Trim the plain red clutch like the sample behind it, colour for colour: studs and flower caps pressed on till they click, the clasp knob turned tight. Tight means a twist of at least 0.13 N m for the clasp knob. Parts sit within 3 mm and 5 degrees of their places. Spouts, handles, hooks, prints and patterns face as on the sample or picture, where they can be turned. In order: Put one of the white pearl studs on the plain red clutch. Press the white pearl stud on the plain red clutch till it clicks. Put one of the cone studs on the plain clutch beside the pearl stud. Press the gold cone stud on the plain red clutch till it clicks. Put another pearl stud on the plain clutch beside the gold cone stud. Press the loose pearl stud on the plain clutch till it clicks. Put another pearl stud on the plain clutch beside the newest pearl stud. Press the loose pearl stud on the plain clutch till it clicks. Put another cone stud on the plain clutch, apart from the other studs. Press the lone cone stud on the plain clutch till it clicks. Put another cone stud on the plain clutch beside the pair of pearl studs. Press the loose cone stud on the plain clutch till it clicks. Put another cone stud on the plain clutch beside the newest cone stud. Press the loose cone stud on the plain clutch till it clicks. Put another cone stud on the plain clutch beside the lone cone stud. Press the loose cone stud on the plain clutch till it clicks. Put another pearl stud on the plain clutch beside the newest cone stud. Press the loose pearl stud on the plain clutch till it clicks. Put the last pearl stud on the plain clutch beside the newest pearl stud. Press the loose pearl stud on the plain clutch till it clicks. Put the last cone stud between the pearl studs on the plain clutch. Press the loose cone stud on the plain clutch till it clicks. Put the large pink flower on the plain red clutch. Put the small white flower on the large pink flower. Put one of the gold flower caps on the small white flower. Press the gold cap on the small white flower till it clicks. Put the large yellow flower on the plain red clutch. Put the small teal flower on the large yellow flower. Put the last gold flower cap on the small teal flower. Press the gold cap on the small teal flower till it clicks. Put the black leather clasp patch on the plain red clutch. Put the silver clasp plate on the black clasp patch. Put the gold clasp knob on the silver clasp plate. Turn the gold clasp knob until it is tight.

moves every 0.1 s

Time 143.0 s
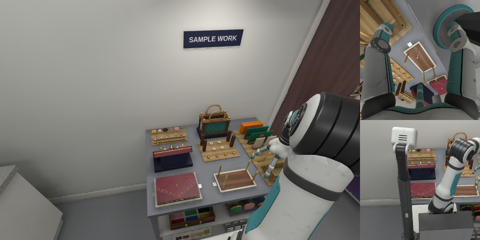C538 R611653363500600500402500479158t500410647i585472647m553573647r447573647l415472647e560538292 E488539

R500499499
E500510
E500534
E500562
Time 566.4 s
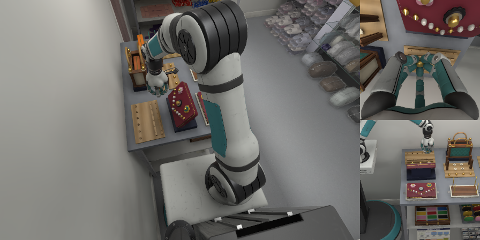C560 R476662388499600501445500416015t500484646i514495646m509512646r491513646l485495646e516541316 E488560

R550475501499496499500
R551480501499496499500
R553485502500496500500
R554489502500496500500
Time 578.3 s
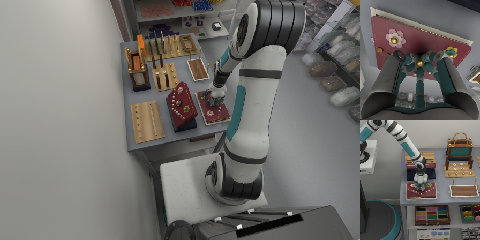C560 R550687390500600500532500595023t500480647i519494646m511515646r488516646l481494647e546544327 E488560

R500499499500447500500
R501499500500446500500
R500499499500446500500
R500499499500447500500
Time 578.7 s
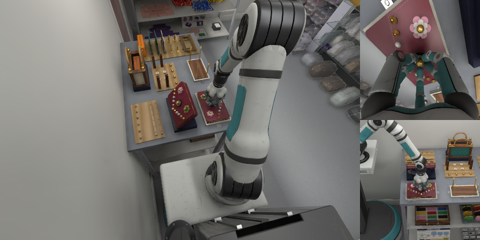C560 R550687390500600500456500590023t500480647i519494646m511515646r488516646l481494647e546545327 E488560

R500499499500446500500
R501499499500446500500
R501499499500447500500
R501499499500447500500
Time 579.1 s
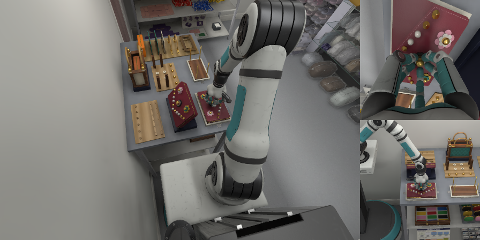C560 R550687390500600500405500532024t500480647i519494646m511515646r488516646l481494647e546544327 E488560

R500499500500446500500
R500500500500446500500
R500500499500446500500
R501499499501446500500
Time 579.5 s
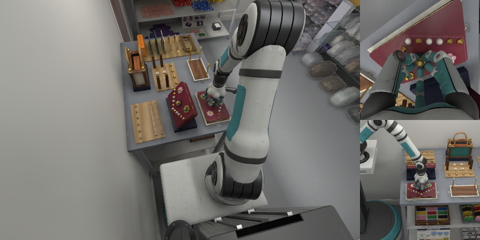C560 R550687391500600500411500455024t500480647i519494646m511515646r488516646l481494647e546545328 E488560

R501499499501447500500
R501499499500447500500
R500499499500451500500
R500499499500470500500
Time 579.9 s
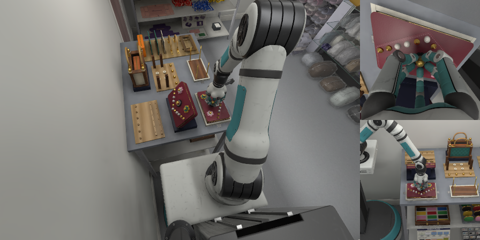C560 R550687391500600500463500407024t500480647i519494646m511515646r488516646l481494647e546544327 E488560

hold
hold
hold
Rt500504500i497501500m498497500r502497500l504502500
Rt500505500i496501500m497496500r503496500l505502500
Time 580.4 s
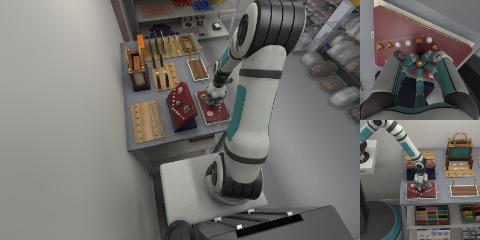C560 R550687391500600500466500406021t500482647i518494646m511514647r489515647l483494647e546544327 E488560

Rt500505500l505502500
Ri496502500m497496500r503496500
Rt500501499i499500500m499499499r501499499l502501499
Rt500505497i494502497m495494496r504494496l508503496
Rt500509495i489504493m492489492r507490493l513504492
Rt500512494i485505491m490486490r509487491l516505490
Rt500511494
R501500499m490487491
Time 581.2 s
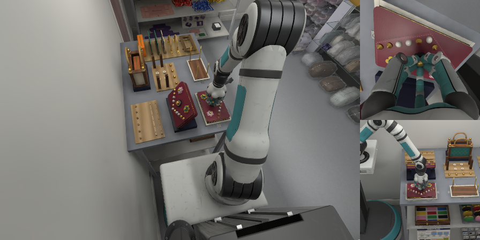C560 R550687391500600500466500406014t500485646i514496646m509512646r491512646l487496646e546544327 E488560

R501500499500513500500l514505492
R501500499500535500500
R501500499500549500500i487504492
R500500499500553500500
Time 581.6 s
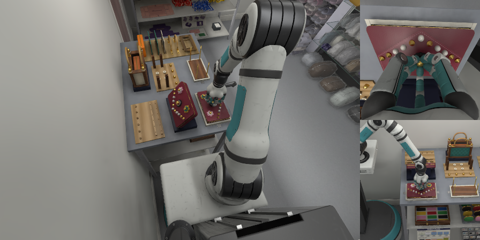C560 R550687391500600500430500428014t500485646i514495646m509512646r491512646l486496646e546544327 E488560

R500500499500553500500
R501500499500554500500
R501500499500554500500
R500500499500554500500
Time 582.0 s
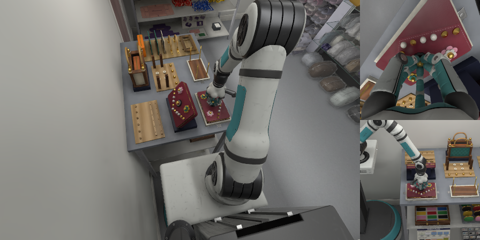C560 R550687391500600500400500499014t500485646i514495646m509512646r491512646l486496646e546544327 E488560

R500500499500553501500
R500500499500553501500m489488491r509489492l514503492
R500500499500554500500
R500500499500554500500
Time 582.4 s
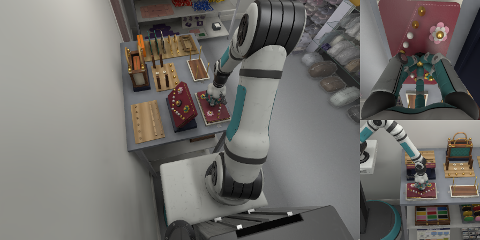C560 R550687391500600500429500570014t500485646i514495646m509512646r492512646l486495646e546544327 E488560

R500500499500554500500
R500500499500554500500
R500500499500553501500
R500500499500553501500
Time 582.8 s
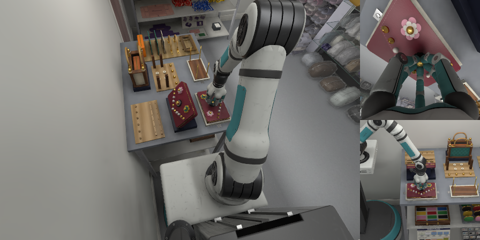C560 R550687390500600500500500600014t500485646i514495646m509512646r492512646l486495646e546544327 E488560

R500500500500554500500
R500500500500554500500
R500500499500554500500
R501500499500554500500
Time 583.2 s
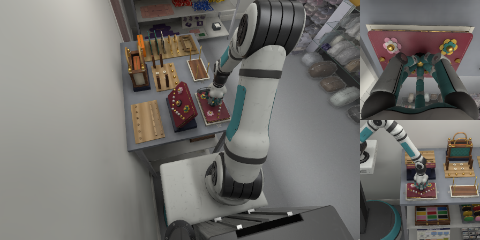C560 R550687391500600500571500570014t500485646i514495646m509512646r492512646l487495646e546545328 E488560

R501500500501553500500
R501500499501553500500
R501500499500554500500
R501500500500554501500
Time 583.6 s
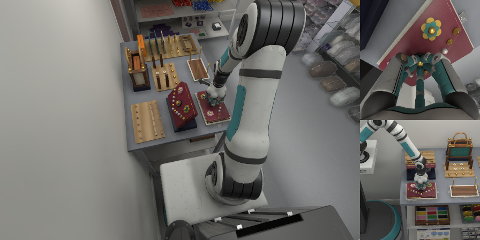C560 R550687391500600500600500499014t500485646i514495646m509512646r492512646l487495646e546545328 E488560

R501500499501554500500
R501500499501554500500
R500500499500553500500
R501500499500553500500
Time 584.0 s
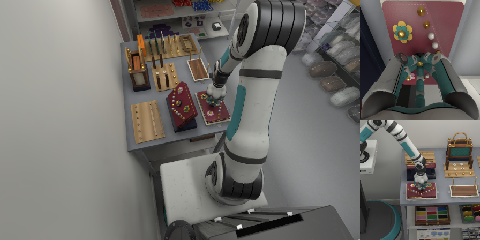C560 R550687391500600500570500429014t500485646i514495646m509512646r492512646l487495646e546545328 E488560

R501500499500554500500l513504493
R501500499500548500500
R501500499500528500500
hold
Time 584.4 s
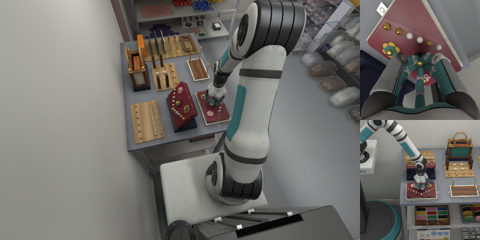C560 R550687391500600500514500401014t500485646i514495646m509512646r492512646l486495646e546545328 E488560

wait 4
Rt500505497i493502496m494494495r504494496l507502496
Rt500501500i499500500m500499500r500499500l501500500
Rt500499500i501500500m500501500r500501500l499500500
Rm500501500r500501500
Rt500499499i501500499m500501499r500501499l500500499
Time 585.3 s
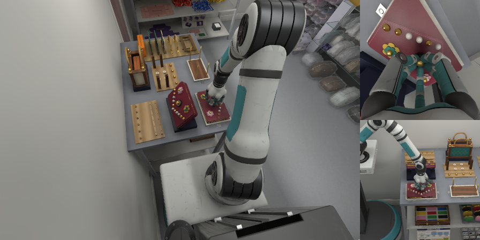C560 R550687391500600500513500401017t500483647i516495646m510513647r490514647l484495647e546544328 E488560

Rm501501499l499500499
Rt500497500i503499500m502502500r498502500l498499500
Rr498503500l497499500
R500499499500488500500i501500500r499502500
R500499500500467500500
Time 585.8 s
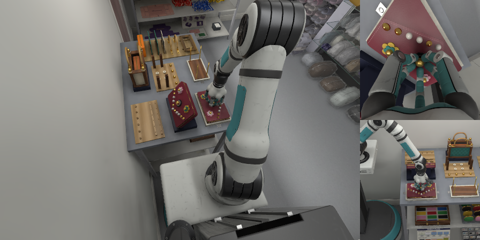C560 R550688390500600500520500402023t500480646i518494646m512515647r489516646l482494646e546545328 E488560

R500499500500452500500i500500501m500501500
R501499499500448500500
R501499499500447500500i501500500
R500499499500446500500r499500501
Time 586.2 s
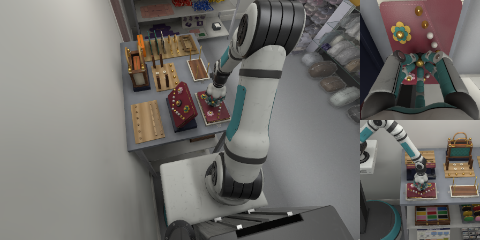C560 R550687390500600500580500441023t500480646i518494647m512516647r489516646l481494646e546545328 E488560

R500499499500446500500
R500499499500446501500
R501499499500447501500
R501499500500447500500
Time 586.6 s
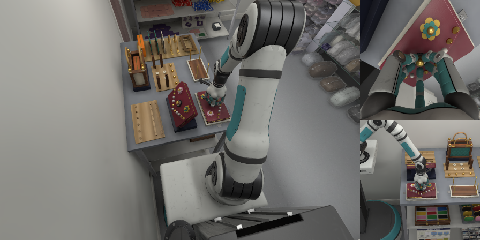C560 R550687390500600500599500516024t500480646i519494646m512516647r488516647l481494646e546545328 E488560

R501500499501446500500
R500500499500446500500
R500499499500447500500
R500499500500447500500
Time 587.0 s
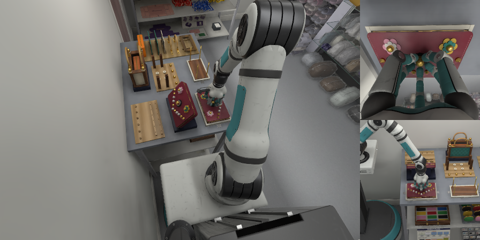C560 R550687391500600500559500581024t500480646i519494646m512516647r488516647l481494646e546545328 E488560

R501499499500446500500
R501499499500446500500
R501499499500446500500
R500499499500447500500
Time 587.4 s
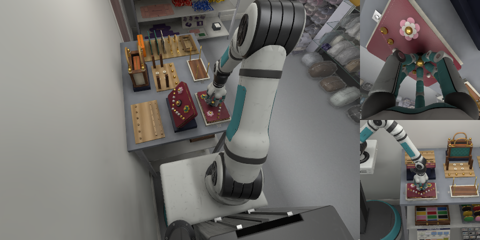C560 R550687391500600500483500599024t500480646i519494646m512516647r488516647l481494646e546545328 E488560

R500499499500447500500
R500499499500446500500
R501500499500446500500
R501500499500446500500
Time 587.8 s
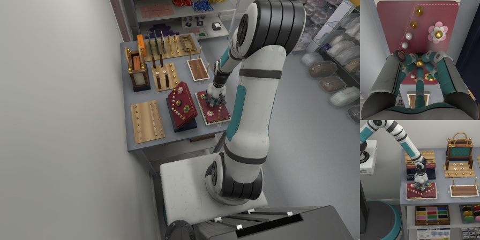C560 R550687390500600500418500558024t500480646i519494646m512516647r488516647l481494646e546545328 E488560

R500499499500447500500
R500499499500447500500
R500499499500446500500
R501499500501446500500
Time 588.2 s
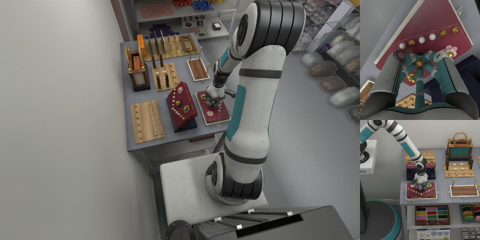C560 R550687390500600500402500482024t500480646i519494646m512516647r488516647l481494646e546545328 E488560

R501499500501447500500
R501499499500447500500
R500499499500446500500
R500499499500451500500
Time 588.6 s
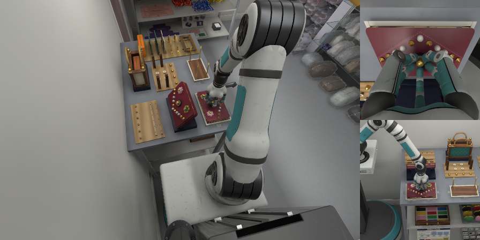C560 R550687391500600500443500418024t500480646i519494646m512516647r488516647l481494646e546545328 E488560

R500500499500470500500
hold
R501499499
hold
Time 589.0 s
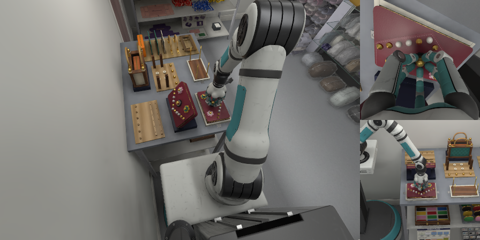C560 R550687391500600500467500406024t500480646i519494646m512516647r488516647l481494646e546545328 E488560

hold
Rr501499499
Rt500504500i497501500m498497500r503496499l503501500
Rt500505500i496501500m497496500r503496500l504501500
Rt500505500m497496500r503496500l504501500
Rt500501500i496501500m497496500r502498500l505502500
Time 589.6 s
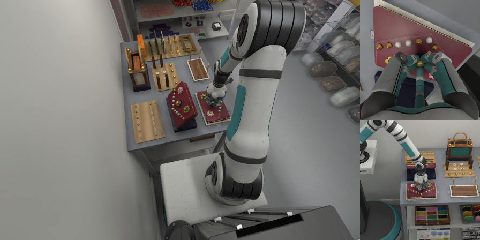C560 R550687391500600500466500406017t500484647i516495646m510513647r490513647l484495647e546545328 E488560

Rt500500499i496501500m500500499r500500499l505502500
Rt500503499i499500499m498497498r502497498l502501499
Rt500507497i493502496m494493495r506492495l507502495
Rt500511495i488504492m491488492r509488492l513504491
Rt500511494i486505491m490486491r510487491l515505491
Rt500511494m490487491
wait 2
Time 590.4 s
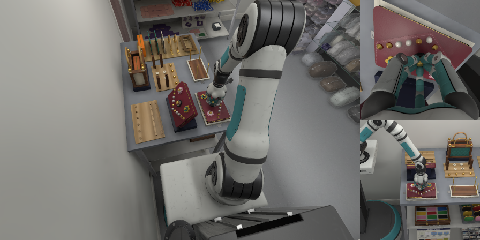C560 R550687391500600500466500406014t500486646i514496645m509512646r491512646l486495646e546545328 E488560

R500500499500522500500i487504493r509488492
R500500499500544500500
R501500499500553500500
R501500499500553500500
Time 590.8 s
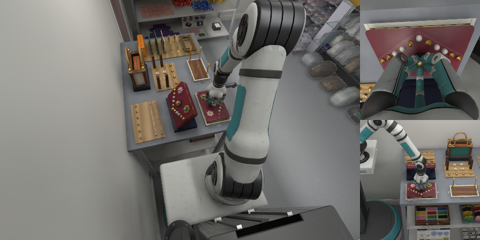C560 R550687391500600500425500434013t500486646i514495646m509512646r491512646l486496646e546545328 E488560

R500500499500553500500
R500500499500554500500
R500500499500554500500
R500500499500554500500
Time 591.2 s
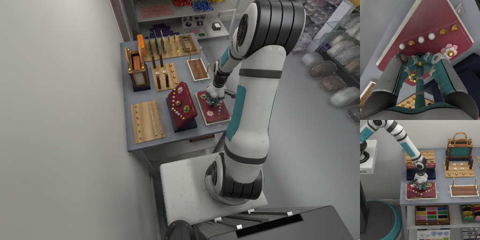C560 R550687391500600500400500507013t500485646i514495646m509512646r491512646l486496646e546545328 E488560

R500500499500554500500
R500500499500554500500
R500500499500553500500
R500500499501553500500
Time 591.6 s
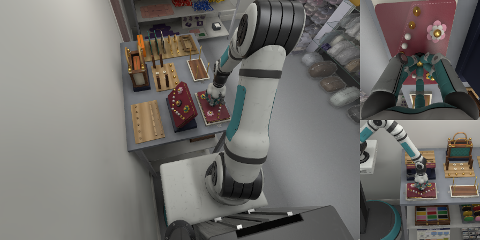C560 R550687391500600500435501576013t500485646i514495646m509512646r491512646l486496646e546545328 E488560

R500500499501554500500
R500500499500554501500
R500500499500554501500
R500500499500554500500
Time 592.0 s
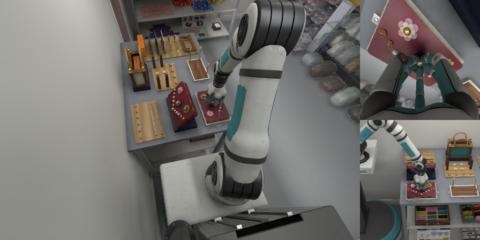C560 R550687390500600500508500600013t500486646i514495646m509512646r491512646l486496646e546545328 E488560

R500499499500553500500
R500499500500553500500
R501500500500554500500i487505492m490488491l514503491
R501500499500554500500
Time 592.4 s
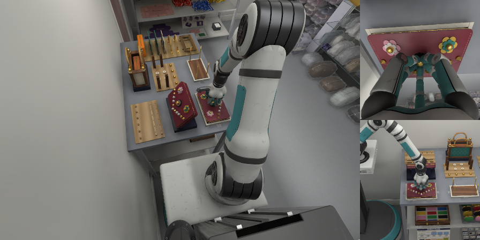C560 R550687391500600500576500565013t500485646i514495646m509512646r491512646l486495646e546545328 E488560

R500499499501554500500
R500499499501554500500
R501499499500554500500
R501499500500553500500
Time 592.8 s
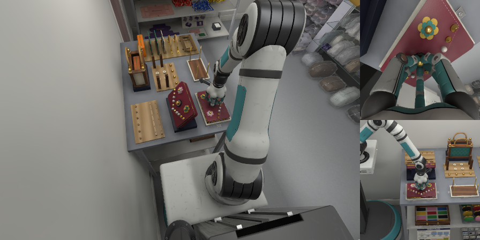C560 R550687390500600500600500491013t500486646i514496646m509512646r491512646l487495646e546544328 E488560

R501499499500553500500
R500499499500554500500
R500499499500554500500
R500499499500554500500
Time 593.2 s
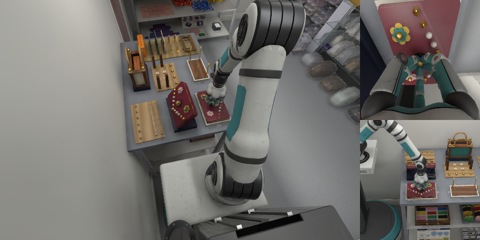C560 R550687390500600500564500423013t500486646i514496646m509512646r491512646l487495646e546545328 E488560

R500499499500553500500
R501499499500540500500
R501499499501519500500
hold
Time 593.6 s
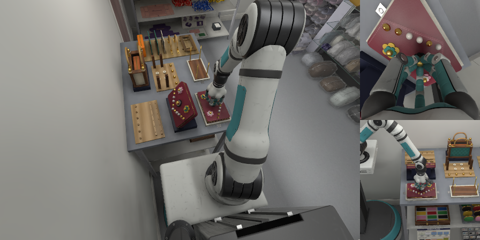C560 R550687390500600500513500401013t500486646i514496646m509512646r491512646l487495646e546544327 E488560

R500499499500500500500
hold
Ri487504492r510489492l513505492
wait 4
Rt500507496i492502495m494493495r506493495l508503495
Rt500501499i499500499m499499499r501499499l501500499
Rt500499500i501500500m500501500r500501500l499500500
hold
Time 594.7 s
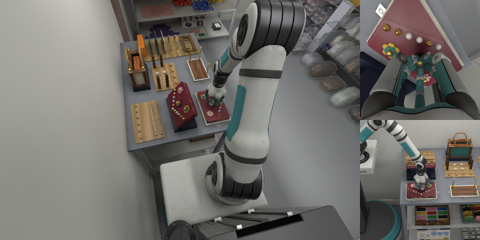C560 R550687390500600500513500401017t500484647i516495646m510513647r490513647l485495646e546544328 E488560

Rt500499500m500500499r500501500
Ri501500500m500501500r499501500l499500500
Rt500497500i503499500m502502500r498502500l497499500
Rm502502500
Rl498499500
hold
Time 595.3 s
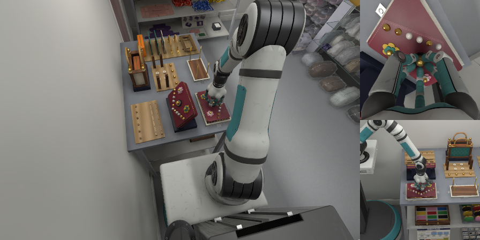C560 R550687390500600500513500401023t500481647i519494646m512516647r489515647l482494646e546545328 E488560

Rm500501500l499500500
R501500499r500501500
R501500499500492500500
R501500499500472500500t500499500
R500499500500454500500
